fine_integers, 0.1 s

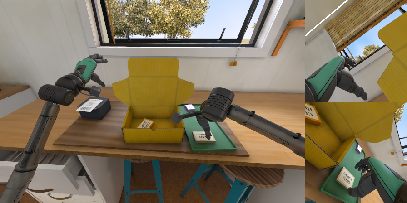R 492 -209 75, 3 -35 -94, 100 -2 4, 64, tips 15 7 125, 21 86 126, 4 87 126, -13 87 121, -28 89 109. L 662 222 250, 87 -15 -47, -46 7 -88, 96, tips 15 8 124, 21 -102 125, 4 -103 125, -13 -103 122, -27 -99 105. Base. Head 0 22. Camera 159 0 399, 86 0 -51, 0 -100 0
49151,-20924,7481,20432,19800,-3271,6429,1520,711,12468,2101,8601,12585,412,8678,12568,-1278,8727,12140,-2778,8855,10879,66195,22189,24995,-14492,17095,-10306,9570,1506,836,12418,2114,-10215,12543,402,-10254,12532,-1251,-10288,12157,-2734,-9927,10496,0,0,0,-14,3922

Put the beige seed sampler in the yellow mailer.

49165,-20919,7194,20443,19802,-3268,6469,1524,615,12469,2100,8754,12583,414,8786,12569,-1276,8835,12141,-2776,9013,10877,66196,22180,24986,-14493,17095,-10306,9600,1516,877,12440,2108,-10239,12554,399,-10258,12527,-1257,-10292,12154,-2810,-10238,10322,6,18,0,-30,3932
